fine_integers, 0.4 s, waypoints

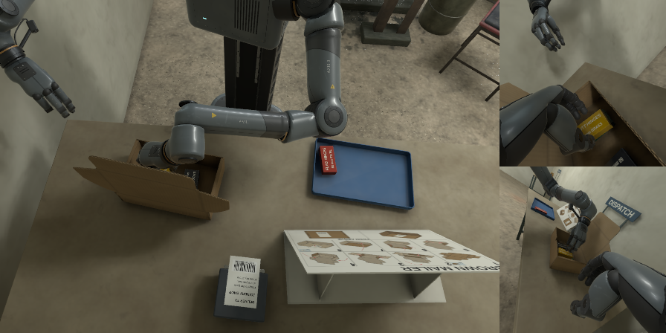R 506 -328 177, 7 17 -98, 39 90 19, 39, tips 17 19 123, 26 75 125, 6 75 124, -13 40 67. L 536 -44 84, 1 0 -100, -9 100 0, 40, tips 16 -18 123, 26 -74 125, 6 -74 124, -13 -42 57. Base. Camera 839 282 921, -42 -11 -90, -34 94 5
50623,-32752,17704,6346,30323,2888,3930,1679,1888,12339,2606,7462,12455,560,7474,12443,-1310,4015,6671,53576,-4355,8376,-1340,31324,-25,3990,1630,-1779,12335,2601,-7417,12468,560,-7421,12437,-1346,-4194,5704,0,0,0

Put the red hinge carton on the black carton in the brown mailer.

50646,-32603,17786,6340,30320,2868,3922,1672,1869,12315,2613,7435,12456,560,7462,12442,-1325,3998,6596,49224,3973,10680,2930,31226,-137,7700,1672,282,12344,2844,-9568,12476,560,-9627,12448,-1339,-3990,6412,-4,1,2
